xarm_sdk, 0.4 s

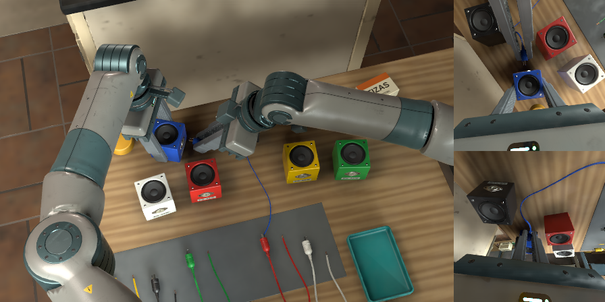R 726 191 51, 24 51 -82, -90 44 1, 13. L 760 263 26, -8 -16 -98, -90 44 0, 60. Camera 190 253 1110, 43 -9 -90, -24 -97 -2
right.set_servo_cartesian([725.7, 191.4, 50.9, 179.4, 34.7, -116.5])
right.set_gripper_position(83)
left.set_servo_cartesian([760.1, 262.7, 25.5, -179.9, -10.2, -116.0])
left.set_gripper_position(395)

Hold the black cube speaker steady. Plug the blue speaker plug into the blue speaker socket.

right.set_servo_cartesian([727.9, 195.1, 39.3, 179.5, 34.8, -116.5])
right.set_gripper_position(0)
left.set_servo_cartesian([760.1, 262.7, 26.0, -179.9, -10.2, -116.0])
left.set_gripper_position(322)
